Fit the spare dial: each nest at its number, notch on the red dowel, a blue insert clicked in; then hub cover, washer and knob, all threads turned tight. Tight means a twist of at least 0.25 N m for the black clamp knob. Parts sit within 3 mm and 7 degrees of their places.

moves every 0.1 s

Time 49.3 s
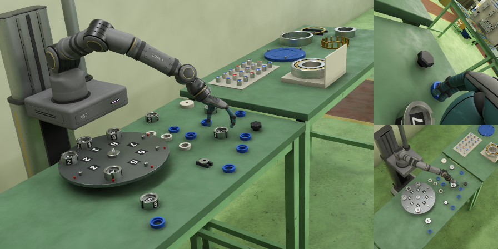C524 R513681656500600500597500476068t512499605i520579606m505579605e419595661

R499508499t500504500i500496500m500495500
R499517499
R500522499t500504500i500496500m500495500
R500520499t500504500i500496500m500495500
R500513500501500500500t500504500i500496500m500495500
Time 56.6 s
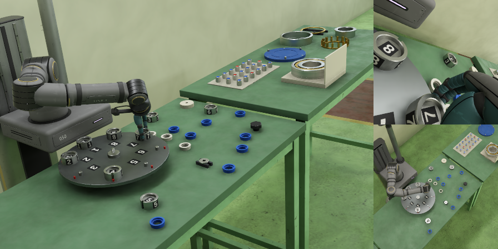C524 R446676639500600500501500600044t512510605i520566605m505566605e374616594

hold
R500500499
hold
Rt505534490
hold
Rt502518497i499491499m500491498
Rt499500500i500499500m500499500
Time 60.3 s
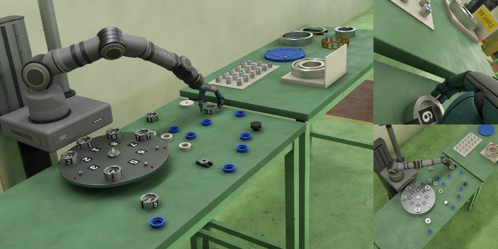C524 R507688712500600500596500527058t513504605i520575606m505574606e427602660

R499507499t500504500i500496500m500495500
Rt500504500i500496500m500495500
R500500499500500500500t500504500i500496500m500495500
Rt500504500i500496500m500495500
Rt500504500i500496500m500499500
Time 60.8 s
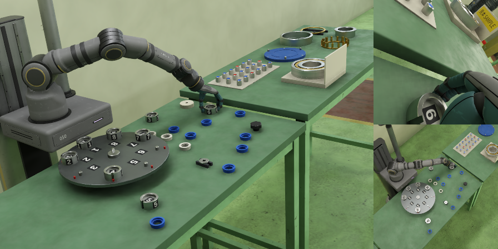C524 R507689712500600500596500528048t513508605i520569606m505568606e428603661

Rt499499500i500496500
Rt500511499i500496499m500494498
Rt501524496i499490498m500487496
Rt503534492i499485498m500483495
Ri499485498
Rt503534491i499483497m500482495
R500497500i498483497
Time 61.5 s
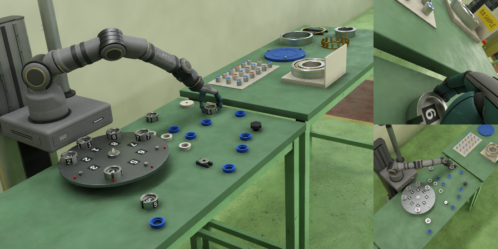C524 R507689712500600500596500528044t513510605i521567605m506567605e428603661

R500495500m499482495
R499489499
R499483498500501500500
R496474492500506500500
R492468484500512500500
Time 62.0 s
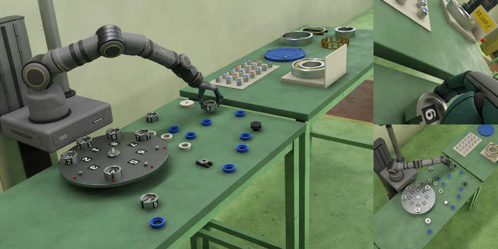C524 R506684711500600500597500525044t513510605i520567605m505566605e427600660

R485466472500522500500e484462495
R480469462500530500500
R476476455500536500500
R475481452500539500500
R474486451500540500500
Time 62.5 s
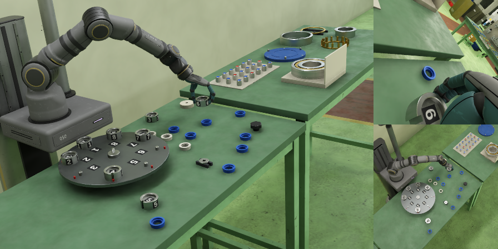C524 R498673695500600501598500481044t513510605i520567605m505566605e419584659

R474489450500541500500
R474492449500541500500
R474494449499541500500
R473495450499541501500e493492495
R473496450500541501500
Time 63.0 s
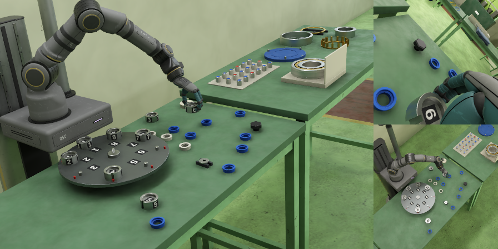C524 R488671675501600500572500431044t513510605i520567605m505566605e414577658

R473498450500541501500
R474498449500541500500
R473499450500541501500
R473499449500541501500
R473499450500541501500
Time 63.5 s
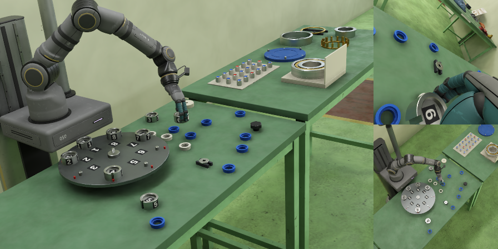C524 R478671654500600501522501402044t513510605i520567605m505566605e412575655

R474499450499541501500
R474499450499541500500
R474499450500540500500
R473499450500540500500e501506479
R474499450500540501500
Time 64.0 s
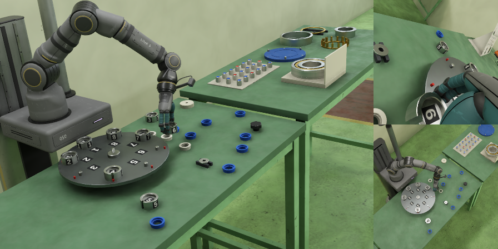C524 R468671634501600500465501406044t513510605i520567605m505566605e412577649

R474500450500540501500
R475500451500539500500
R478500459500534500500
R482500468500526500500
R489500481500516500500
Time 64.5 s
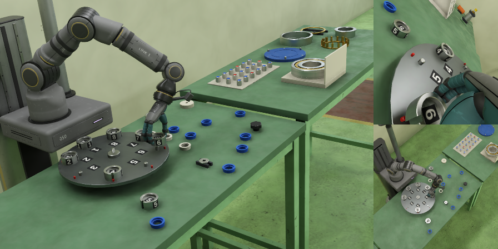C524 R460671616500600500425500434044t513510605i520567605m505566605e413580641

hold
hold
hold
hold
R499502500500499500500
R499505500500498500500
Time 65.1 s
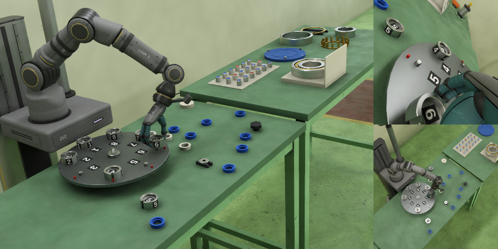C524 R459672615500600500423500437044t513510605i520567605m505566605e413581640

R499509500
R499510500
R499510500
R499509499
R500506499
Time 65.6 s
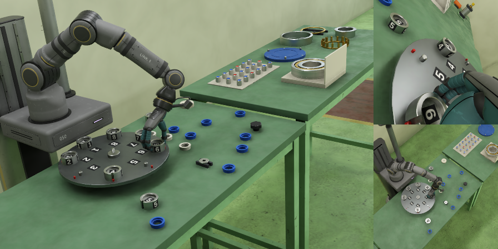C524 R459676615500600500423500436044t513510605i520567605m505566605e414582639

hold
hold
Rt501534491m501483496
hold
hold
Rt501518497i499491499m500491498
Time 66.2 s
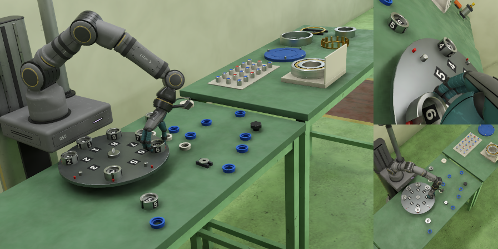C524 R459677615500600500423500436044t512510605i520567605m506567606e414583639

R499499499t501500500i499500500m499499500
R499494499t501499500i500501500m499500500
R499488500500499500500t501499500i500502500m499501500
R500480503500496500500t501499500i500502500m500502500
R500476507500491500500t501498500i500503500m500503500
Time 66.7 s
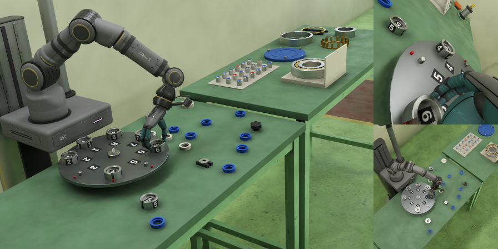C524 R459674615500600500424500435049t513507605i520569605m505568606e413581640

R501482516500481500500t500493499i500508500m500509499
R502490525500471500500t500491500i500511500m500511499
R503496533500464500500t500493500i500508500e486481514
R503498536500461500500t500497500i500503500m500504500
R503499538500460500500
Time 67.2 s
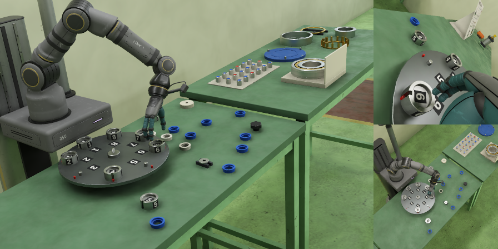C524 R460669626500600500455500411069t513498604i520580605m505579605e408573645

R503499539500459500500
R503500540500459500500
R502500541501459500500
R502500541501460500500
R501499542500460500500
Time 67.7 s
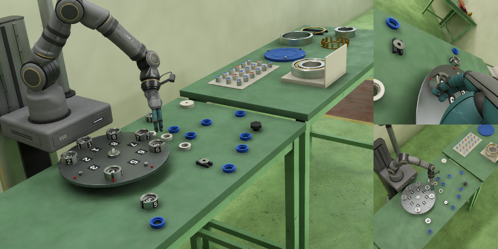C524 R460669642500600500511500401068t513499604i520580605m505580605e401567652

R501499543500460500500
R500499545500460500500
R499500545500460500500
R497500546501460500500
R496500546501460500500
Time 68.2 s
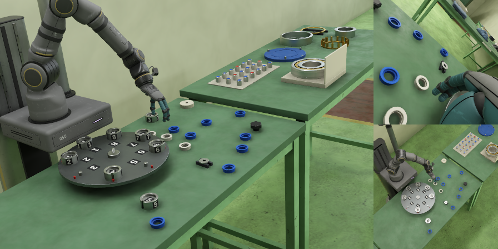C524 R460669661500600500564500423068t513499604i520580605m505580605e395563656

R495501547501460500500
R493502547500460500500
R492503547500460500500
R490504547500459500500
R489505547501460500500
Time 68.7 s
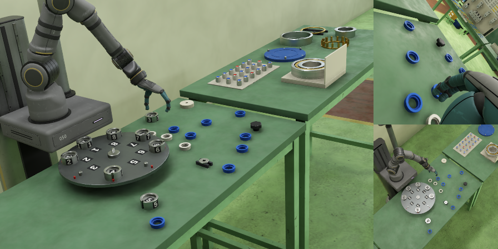C524 R457670681500600499595499470068t513499604i520580605m505580605e392561659

R487507546501460500500
R486509546501460500500e509504496
R485514544500460501500e517508492
R484518541500462501500
R487522533501470500500
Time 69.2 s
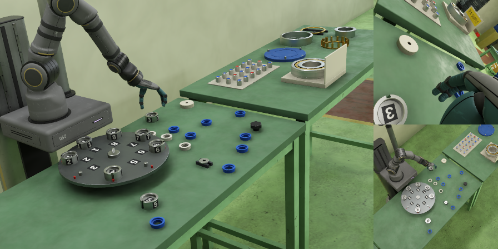C524 R451675699500600499597500526068t513499604i520580605m505580605e396563658

R491523523501480500500
R495517512501489500500
hold
hold
hold
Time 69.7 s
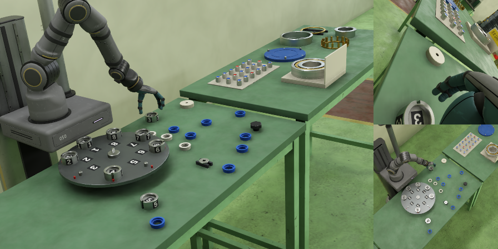C524 R448681705500600500590500543068t513499604i520580605m505580605e404568655

hold
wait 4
R500508498t500506500i500496500m500495500
R500517498
R499522499t500506500i500496500m500495500
R499520499t499506500i500496500m500495500
